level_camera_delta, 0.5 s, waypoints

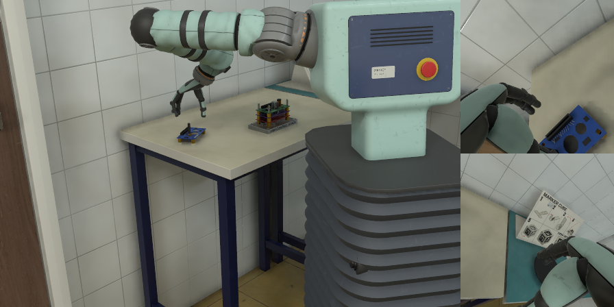R 387 220 1712, 0 100 0, -14 0 99, 81, tips 13 -10 103, 18 89 104, 3 90 105. L -135 485 1615, 0 100 0, 95 0 -30, 68, tips 13 1 105, 20 -80 105, 5 -80 106. Base. Camera 563, -1 36 93, 100 3 0

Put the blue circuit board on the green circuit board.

R500500499 L501560499500500500499i500500500m500501499 B500500500
